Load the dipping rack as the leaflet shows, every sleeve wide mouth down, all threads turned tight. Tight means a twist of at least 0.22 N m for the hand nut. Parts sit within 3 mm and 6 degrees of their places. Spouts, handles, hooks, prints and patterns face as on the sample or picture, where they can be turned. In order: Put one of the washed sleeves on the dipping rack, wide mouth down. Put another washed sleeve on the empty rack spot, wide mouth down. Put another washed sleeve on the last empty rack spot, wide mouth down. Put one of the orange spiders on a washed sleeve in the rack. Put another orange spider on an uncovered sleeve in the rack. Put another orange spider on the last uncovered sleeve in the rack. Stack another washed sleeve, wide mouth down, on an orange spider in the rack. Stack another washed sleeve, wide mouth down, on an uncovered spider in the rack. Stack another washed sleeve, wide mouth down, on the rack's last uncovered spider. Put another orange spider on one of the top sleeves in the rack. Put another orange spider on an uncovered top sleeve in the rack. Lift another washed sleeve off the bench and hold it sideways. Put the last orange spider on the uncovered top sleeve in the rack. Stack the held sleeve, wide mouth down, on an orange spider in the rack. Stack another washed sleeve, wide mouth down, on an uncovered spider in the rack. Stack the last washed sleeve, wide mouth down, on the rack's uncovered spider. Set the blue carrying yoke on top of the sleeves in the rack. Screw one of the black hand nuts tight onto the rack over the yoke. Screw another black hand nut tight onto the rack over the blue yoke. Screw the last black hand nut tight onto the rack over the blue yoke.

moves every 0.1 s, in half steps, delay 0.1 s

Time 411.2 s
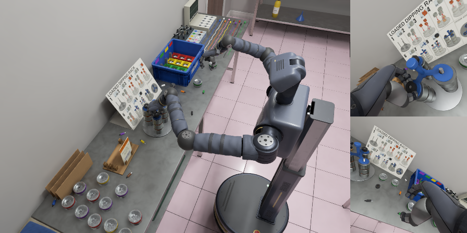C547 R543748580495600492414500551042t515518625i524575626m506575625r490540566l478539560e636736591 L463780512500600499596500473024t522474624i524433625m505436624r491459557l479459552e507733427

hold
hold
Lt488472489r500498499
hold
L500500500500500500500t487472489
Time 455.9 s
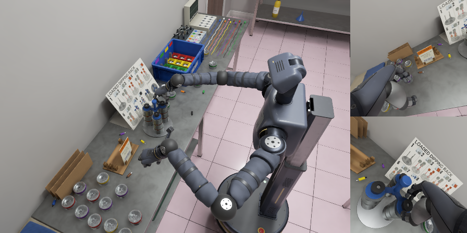C547 R470780536500600500406500535034t515522624i524571625m506570625r490540566l479539560e564753559 L464763418503599510598500480042t515482624i523425625m506424625r490460566l479461559e537729346

Rt500498500i500496500m500495500
Ri500496500m500495500
R500500500500506500500i500496500m500500499
R503500501500516500500i500496500
R503500501500530500500t500501500i499500500m500499500
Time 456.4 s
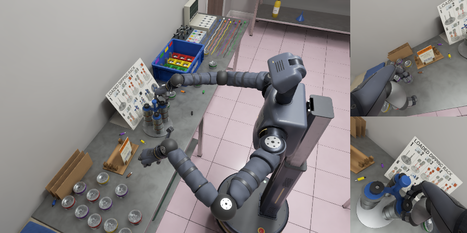C547 R470780536501600500407501538031t515520624i524566625m507567626r490540566l479539560e564753559 L463763418503599510598500480042t515482624i523425625m506424625r490460566l479461559e537729346

R503500501500546500500t501513498i499495498m499493498r500500498l500501499
R503500501502556499500t502524494i498489497m499487496r500500497l500500497
R503500501502560499500t503530490i498485495m499484493
R503498501502562499500m500484493r500500497l501500497
R504498501500562500500t507529490i497485495m500482493r500500497
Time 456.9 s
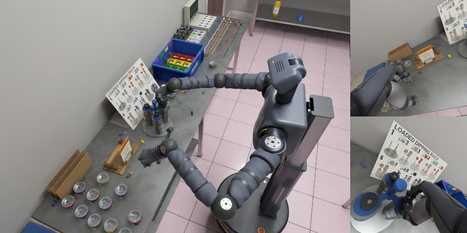C547 R471780536500600500431501572025t512525623i524564625m506566625r490540564l479539557e559753551 L463763418503599510598500480042t515482624i523425625m506424625r490460566l479461559e537729346

R505498502500556500500t510528491m499482493r500500497l501501498
R507498502501544497500t513528491m498481492r500500497l500500498
R507498502501530497500t514528491l500500498e485484476
Rt515528490r500501497l500500498
R507498502500506500500
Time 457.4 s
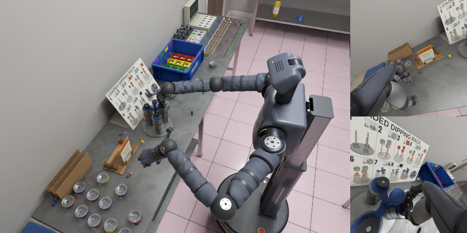C547 R470780536500600500467500595024t508526623i525563625m507567625r490540560l479539554e553750541 L463763418503599510598499480042t515482624i523425625m506424625r490460566l479461559e537729346

hold
Rt516528490r500501498l500501499
R503498501500500500500
hold
Rt516529490i496485495r499501499l500501499
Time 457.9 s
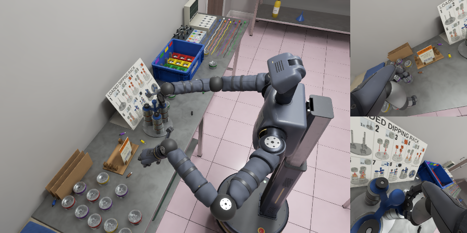C547 R470780536500600500469500595024t510526623i525563625m507567625r490542557l479540552e552749541 L463763418503599510598499480042t515482624i523425625m506424625r490460566l479461559e537729346

hold
R502498499500500500500
hold
Rt516529489r500501500
hold
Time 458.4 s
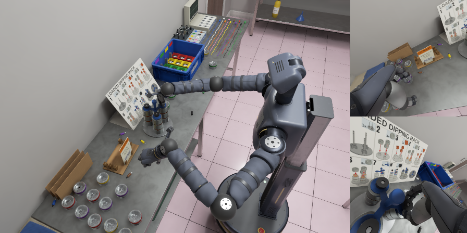C547 R470780536500600500468499595025t512525624i525564625m506567625r490542556l478541551e553749541 L463763418503599510598500480042t515482624i523425625m506424625r490460566l479461559e537729346

R502498499500500500500
hold
hold
hold
Rt512524493i497487496m499484494
R502498499499506498500t505509498i499495498m500494498
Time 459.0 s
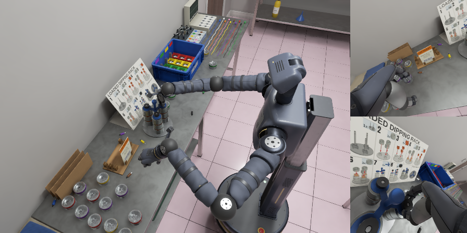C547 R470780536500600500466500594025t513525624i525564625m506566625r490543556l478541551e553750541 L463763418503599510598500480042t515482624i523425625m506424625r490460566l479461559e537729346

R504498501499508498500t500499500i500501500m500501500
Rt500498500i500502500m500502500
Rt501497500i499503500m500502500
Rt501496500i499503500m500503500
R503500501t501494500i499509499m500507499r500500503l501498502
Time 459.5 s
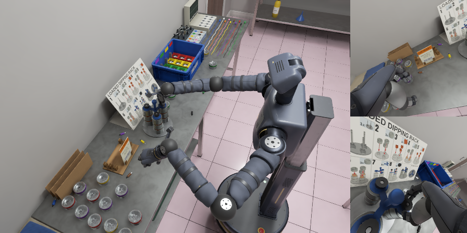C547 R471780536501600500469500595031t513522624i525568626m507570626r490543556l478541551e552749540 L463763418503599510598500480042t515482624i523425625m506424625r490460566l479461559e537729346

Rt501496500i499509499m500506499r500500504l501498505
Ri499506500m500503500r500499504l501498505
Ri500501500r500498506
Rt501500500r500498504l500500502
Ri500499500r500498503l500500502
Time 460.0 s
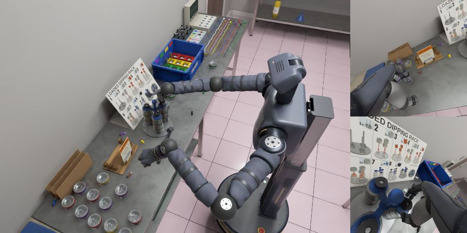C547 R471780536501600500470500595043t514518624i524576625m507576626r490541563l479539556e552749540 L464763418503599510598500480042t515482624i523425625m506424625r490460566l479461559e537729346

R500496500r500500502
R500482500500498500500r500500502l500500502
R503466501501494502500
R511462507500486506500
R522466513501474508500
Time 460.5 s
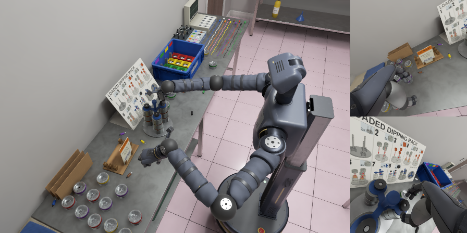C547 R472774537498600500465499594042t515518624i524576625m507575626r490541566l478539559e553748543 L463763418503599510598500480042t515482624i523425625m506424625r490460566l479461559e537729346

R537470525503468508500
R551470535503466508500l501500501
R566472542500466506500
R575472548500468506500t500497500i500504500m500504499
R580474550499468504500t500488500i500512500m500512499e580502586
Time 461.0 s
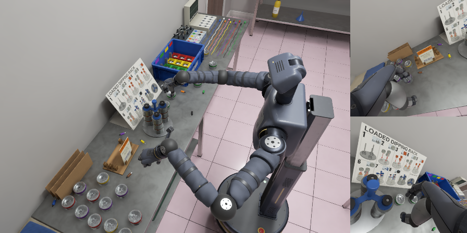C547 R486766546491600501438494579044t515517624i524576625m507576625r490541566l479539560e569754565 L464763418503599511598500480042t515482624i523425625m506424625r490460566l479461559e537729346

R582476551498468501500t500487501i500513501m500513500e587498581
R585476552497470497500i500509500
R584478551497470497500t500496500
R579478548496470495500
R576480545494472494500
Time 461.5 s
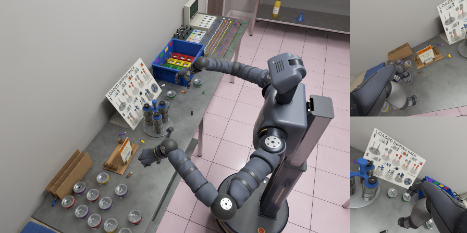C547 R506761558492600497420495560069t515505625i524589625m507589625r490541566l479539560e588753581 L464763418503599510598500480042t515482624i523425625m506424625r490460566l479461559e537729346

R560482536494478494500
R540488524494484494500
R519494510497490497500
R505498502
hold
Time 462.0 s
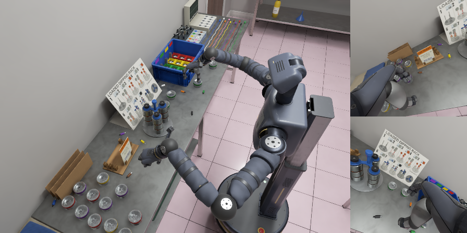C547 R518757565496600492411501546070t515504624i524589625m507589625r490541566l479539560e604750589 L464763418503599510598500480042t515482624i523425625m506424625r490460566l479461559e537729346

hold
hold
hold
hold
hold
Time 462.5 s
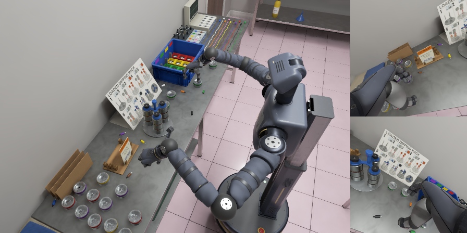C547 R518757565497600492412501547070t515504624i524589625m507589625r490541566l479539560e604750589 L464763418503599510598500480042t515482624i523425625m506424625r490460566l479461559e537729346

hold
hold
hold
hold
hold
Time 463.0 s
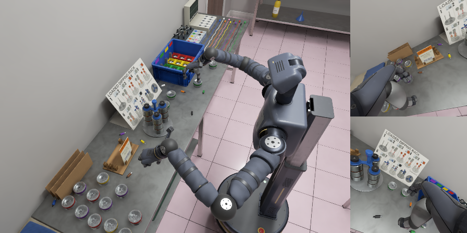C547 R518757565497600492412501547070t515504624i524589625m507589625r490541566l479539560e604750589 L464763418503599510598500480042t515482624i523425625m506424625r490460566l479461559e537729346

done
